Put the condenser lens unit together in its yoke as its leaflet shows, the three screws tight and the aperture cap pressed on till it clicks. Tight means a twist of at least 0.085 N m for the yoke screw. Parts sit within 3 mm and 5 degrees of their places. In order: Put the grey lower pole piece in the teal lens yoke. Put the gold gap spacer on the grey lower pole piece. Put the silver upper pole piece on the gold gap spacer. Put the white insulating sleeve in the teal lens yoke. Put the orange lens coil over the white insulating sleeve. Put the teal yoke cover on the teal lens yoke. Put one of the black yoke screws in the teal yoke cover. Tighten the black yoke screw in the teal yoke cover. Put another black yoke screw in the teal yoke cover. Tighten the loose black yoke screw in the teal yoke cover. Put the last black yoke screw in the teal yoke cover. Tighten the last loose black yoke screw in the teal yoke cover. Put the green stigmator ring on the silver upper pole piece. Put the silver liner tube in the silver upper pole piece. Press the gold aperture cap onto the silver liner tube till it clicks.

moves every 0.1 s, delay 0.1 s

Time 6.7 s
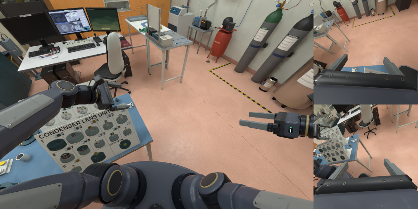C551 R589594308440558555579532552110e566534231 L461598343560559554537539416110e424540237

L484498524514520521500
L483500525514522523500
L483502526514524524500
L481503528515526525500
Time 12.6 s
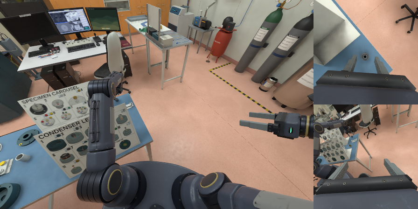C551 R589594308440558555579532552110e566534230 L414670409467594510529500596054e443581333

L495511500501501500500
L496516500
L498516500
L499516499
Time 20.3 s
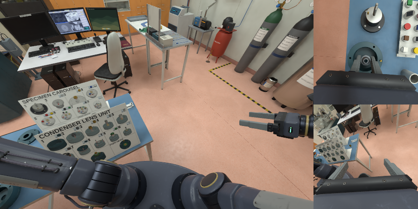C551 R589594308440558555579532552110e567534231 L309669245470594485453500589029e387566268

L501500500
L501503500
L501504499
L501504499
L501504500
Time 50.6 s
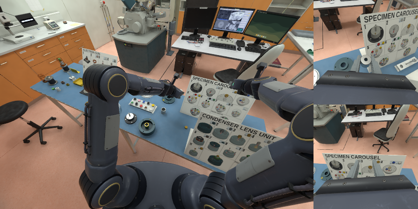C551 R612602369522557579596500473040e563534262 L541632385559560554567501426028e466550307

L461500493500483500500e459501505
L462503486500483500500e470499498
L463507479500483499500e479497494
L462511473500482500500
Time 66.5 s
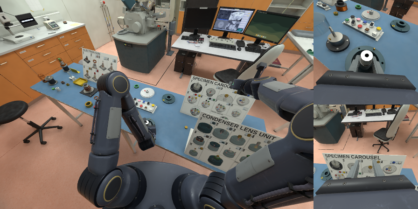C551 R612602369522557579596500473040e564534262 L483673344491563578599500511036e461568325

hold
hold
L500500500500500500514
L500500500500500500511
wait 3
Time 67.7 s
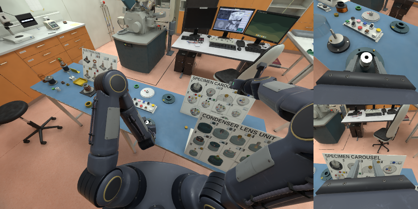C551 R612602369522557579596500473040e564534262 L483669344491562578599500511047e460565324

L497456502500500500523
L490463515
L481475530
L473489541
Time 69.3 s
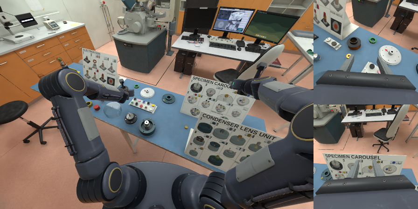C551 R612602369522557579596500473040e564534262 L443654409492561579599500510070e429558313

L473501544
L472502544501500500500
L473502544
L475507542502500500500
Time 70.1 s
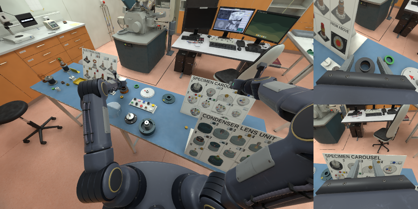C551 R612602369522557579596500473040e564534261 L422662442492559580600500510070e435580330

hold
hold
hold
hold
hold
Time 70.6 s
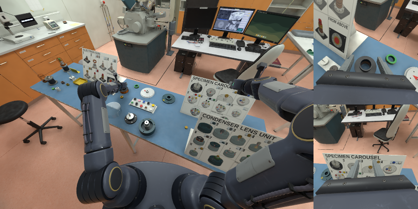C551 R612602369522557579596500473040e564534261 L422665442492559580599500510070e433584332

L501499498
L502499498
hold
hold
hold
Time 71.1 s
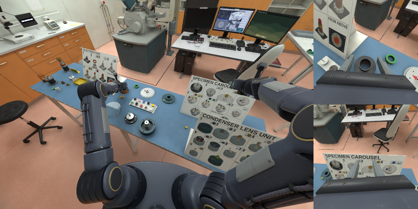C551 R612602369522557579596500473040e564534261 L422665442492559580599500510070e433584332

L500509500
L501518501
L501521501
L500517500
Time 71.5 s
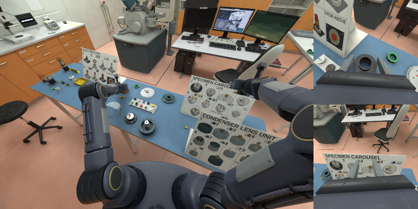C551 R612602369522557579596500473040e564534261 L423670443492559580599500510070e431587333

L500510498
hold
hold
hold
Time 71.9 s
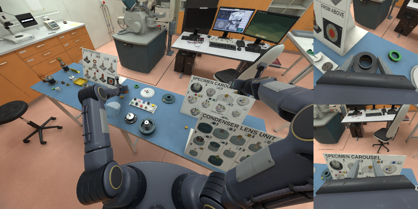C551 R612602369522557579596500473040e564534261 L422674443492559580599500510070e429591333

L500501499500500501460
L500501499500500501460
L501501498500500500460
hold
L499501498499500501460
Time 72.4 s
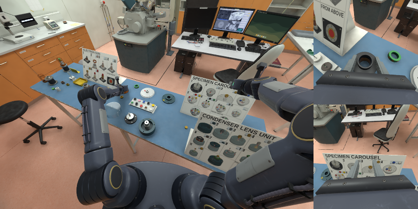C551 R612602369522557579596500473040e564534262 L423674443491558581599500511047e428591333

L500501499499500500490
L500501499500500500490
L500501499500500501490
hold
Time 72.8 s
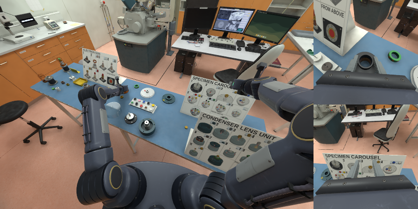C551 R612602369522557579596500473040e564534262 L423674443492559581599500511045e429591333

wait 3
L500489499
L500476498
L504463494
L509459485
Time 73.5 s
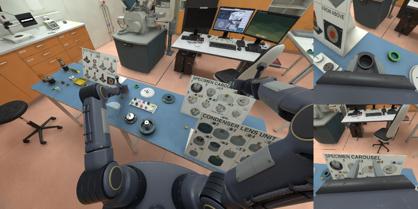C551 R612602369522557579596500473040e564534261 L423670442491559580599501510045e432587332

L516463473
L522468463
L526473459
L527473458
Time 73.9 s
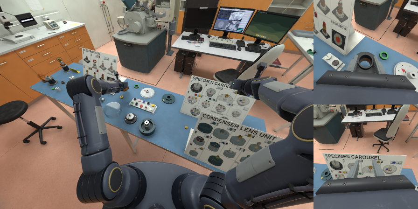C551 R612602369522557579596500473040e564534261 L429656432491559580599501511045e431571324

L527474458e502468473
L527474458e505470473
L528475456e505472472
L528478457e505476473
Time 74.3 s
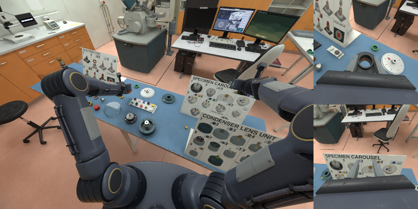C551 R612602369522557579596500473040e564534261 L440646413491559580599501511045e431556312

L530481455e505479473
L529485455e505482475
L530488453e505484477
L530491454e505487480
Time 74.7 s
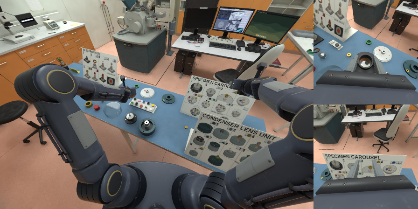C551 R612602369522557579596500473040e564534261 L452639394491559580599501511045e433546300

L530495453
L530498452
L530500453
L530503454
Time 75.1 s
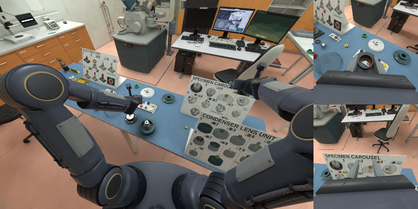C551 R612602369522557579596500473040e564534262 L465637374491559580599501511045e435542292

L530505453
L529506454
L527511457
L522517465
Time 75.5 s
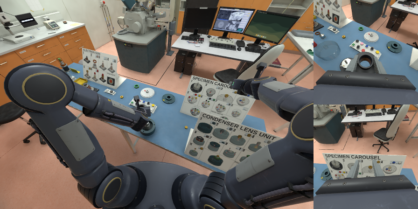C551 R612602369522557579596500473040e564534262 L477640354491559580599501511045e442540292

L514523478
L507525490
L502516497
L500504498500500499500
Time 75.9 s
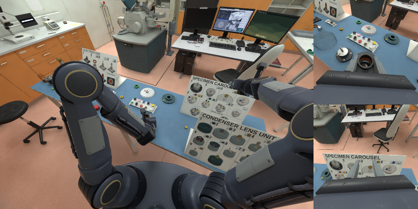C551 R612602369522557579596500473040e563534262 L484650345491559580599501511045e454545303

hold
hold
hold
hold
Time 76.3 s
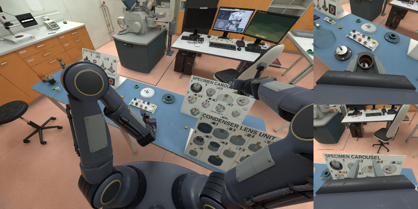C551 R612602369522557579596500473040e564534262 L484651345491559580599500511045e455546304

L499498499
L498498500
hold
hold
hold
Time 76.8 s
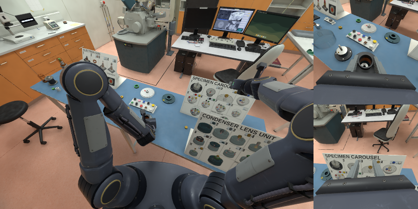C551 R612602369522557579596500473040e564534262 L484651345491559580599500511045e454546304

L500499498
L500501498
L500503498
L499504498499500500500
L499504498
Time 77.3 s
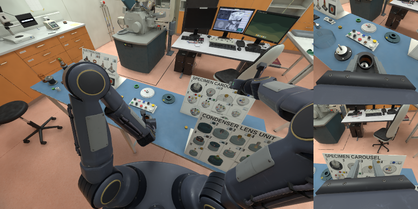C551 R612602369522557579596500473040e564534262 L484652345491559580599500511045e455547305

L499504498
L499504498
L500504499
L500503499
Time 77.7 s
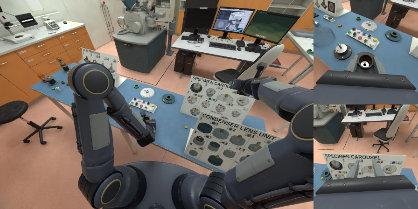C551 R612602369522557579596500473040e564534262 L483655345491560579599500511045e456549307

L499503499
L499503498
L500504498
L500504499
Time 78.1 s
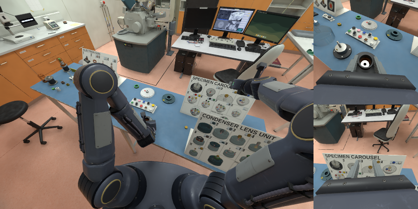C551 R612602369522557579596500473040e564534262 L483657345491560579599500511045e458551310

L499503499
L499503498
L499503498
L500504499
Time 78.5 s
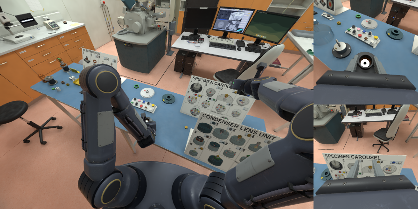C551 R612602369522557579596500473040e564534262 L484659344491560579599500511045e460553312

L500504499
L499504499
L499503499
L500503498
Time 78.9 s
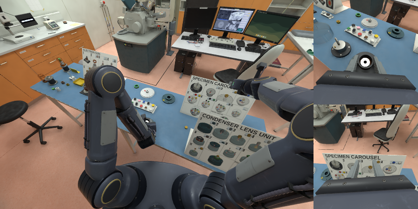C551 R612602369522557579596500473040e564534262 L483662345491560579599500511045e461555314

L500503498
L500503499
L500504499
L500504499
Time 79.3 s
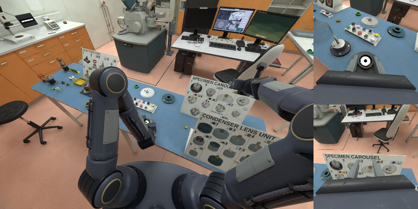C551 R612602369522557579596500473040e564534262 L483664345491560579599500511045e463557316

L500503499
L500503499
L500503499
L500504499
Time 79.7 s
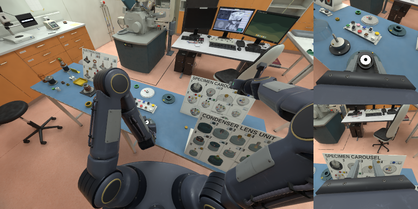C551 R612602369522557579596500473040e564534262 L484667345491560579599501511045e464560318

L499504499
L499504499
L500503499
L500504499
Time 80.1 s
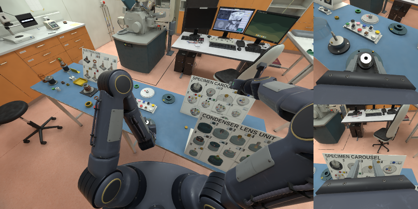C551 R612602369522557579596500473040e564534262 L483669345491560579599500511045e466562320

L500504499
L500498499500500500500
hold
L500496499
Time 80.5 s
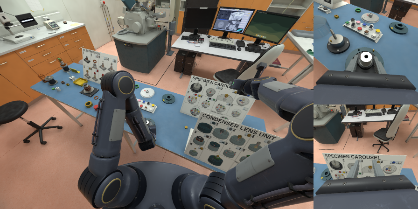C551 R612602369522557579596500473040e564534262 L483670344491560579599500511045e467564321

hold
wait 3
L499498499500500500500
hold
L499499498
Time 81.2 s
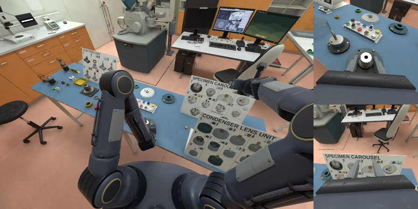C551 R612602369522557579596500473040e564534262 L483670344491560579599500511045e466563321

L499501498
L499502499
L500502499
hold
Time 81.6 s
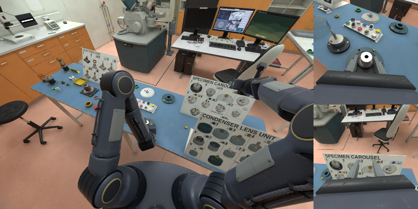C551 R612602369522557579596500473040e564534262 L483671344491560579599500511045e467564322

hold
L500498499500500500500
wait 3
L499500499500500500515
L499500499500500500511
hold
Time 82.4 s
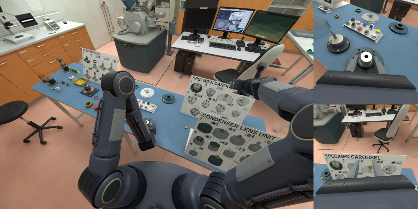C551 R612602369522557579596500473040e564534262 L483671345491560580599500511045e467564322

hold
hold
hold
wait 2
L499497499
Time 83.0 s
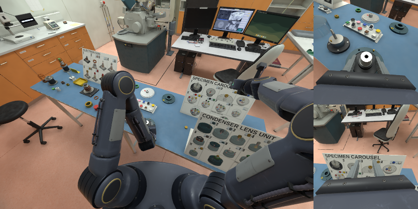C551 R612602369522557579596500473040e564534262 L483671345491560580599500511056e467564322

L499487499
L500474499500501500500
L499462502
L499457507499500500524
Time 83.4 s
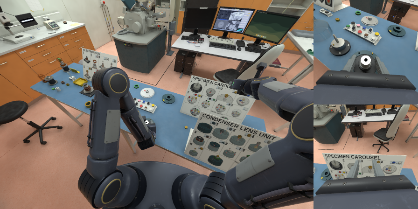C551 R612602369522557579596500473040e564534262 L483663345492560579599500510056e464559317

L500469523496501500500
L501484541493503500500
L500495551491505500500
L501500552491505499500
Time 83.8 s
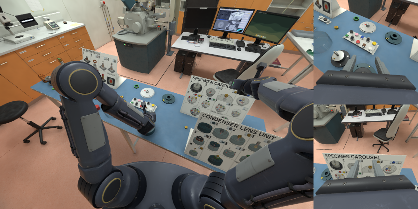C551 R612602369522557579596500473040e564534262 L484652358494566575600501507065e450546304

L503502552491504499500
L507503551491504500500
L514503549491505500500
L520503548491505499500e507521526
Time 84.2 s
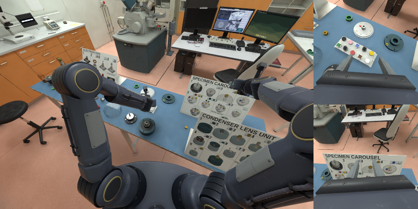C551 R612602369522557579596500473040e564534262 L486653380499576565600501501080e448549307

L528503544491505500500e505528531
L535504539490505501500
L541504531490505501500
L544503526491505501500
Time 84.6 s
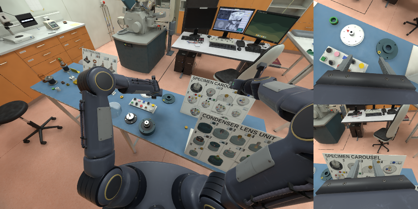C551 R612602369522557579596500473040e564534262 L500655399503585553600501493080e451560319

L547503524492505501500
L548504523492505500500
L543509520493504500500
L536515517494503501500
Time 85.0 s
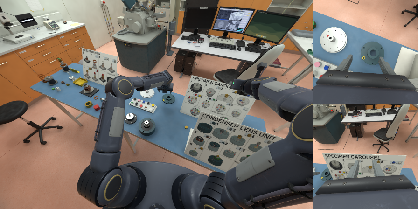C551 R612602369522557579596500473040e564534261 L520657410506591541599500486080e463577331

L522521510496502500500
L508524504499501500500
L500515501
hold
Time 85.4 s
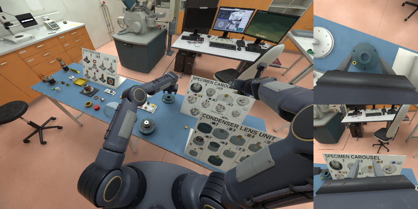C551 R612602369522557579596500473040e563534261 L528666414506593536599500483080e475593335

hold
hold
hold
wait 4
L498508499
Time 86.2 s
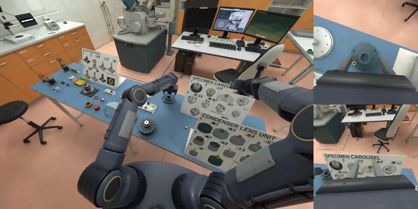C551 R612602369522557579596500473040e564534261 L528666414506593536599500484080e475593335

L498517500501500500500
L498522501
L498521501501499499500
L498520500
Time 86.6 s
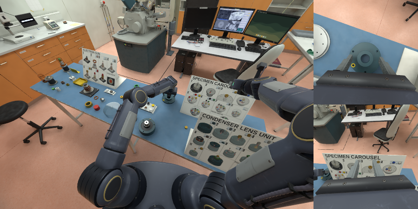C551 R612602369522557579596500473040e563534261 L528674415506593537599500484080e475596335

L499516499
L499509499
hold
hold
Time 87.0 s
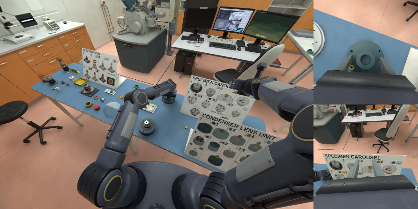C551 R612602369522557579596500473040e564534261 L527680415506593537599500484080e475600336

hold
L499500499500500500460
L499500499500500500460
L499500499500500500460
hold
L499500499500500500460
L500500499500500500460
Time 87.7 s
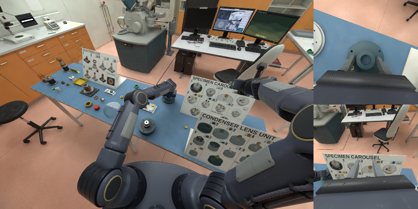C551 R612602369522557579596500473040e564534261 L527680415506593537599500485059e475600336

L499500499500500500490
L499500499500500500490
L499500499500500500490
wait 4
L499490499
L499479499
L500466500
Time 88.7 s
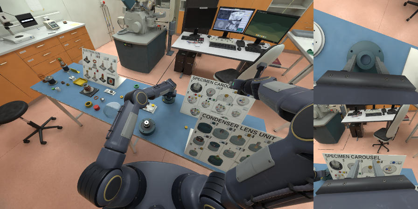C551 R612602369522557579596500473040e563534261 L527680414506593537599500485056e475600336

L500459499
L500454499
L500451499
L499450498
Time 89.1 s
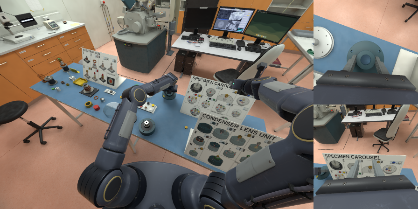C551 R611602369522557579596500473040e563534261 L527664415506593537599500485056e474592334

L499449499
L499456499
L499468498
L499482499
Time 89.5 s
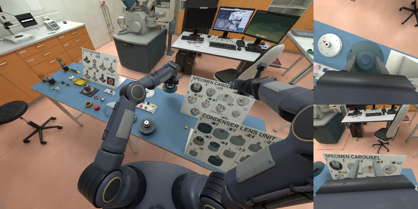C551 R612602369522557579596500473040e564534261 L527645414506593537599500484056e475584331

hold
hold
hold
hold
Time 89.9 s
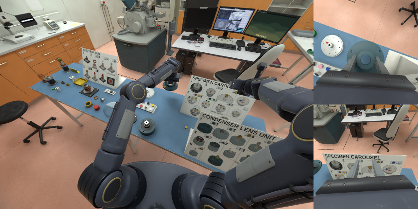C551 R612602369522557579596500473040e563534261 L528641415506593537599500484056e475584331

L498496498
L498495496501498500500
L499495495501496500500
L499494493500494500500
L498493491500492500500
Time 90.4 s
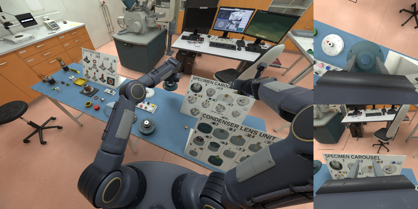C551 R612602369522557579596500473040e564534261 L527641414505593538599500487056e475582330

L497493490500489500500
L497492488500487500500
L496491486501484500500
L493491483501481500500e508486491
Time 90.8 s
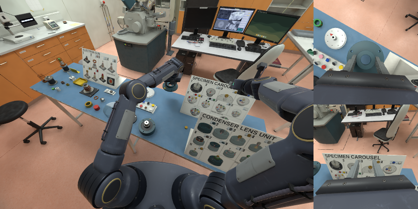C551 R612602369522557579596500473040e564534261 L527639410499593537600500503056e476579328

L492490481500478500500e510486489
L490489480500475500500e511488489
L488490478500473500500e511489488
L484490477500469500500e511489488
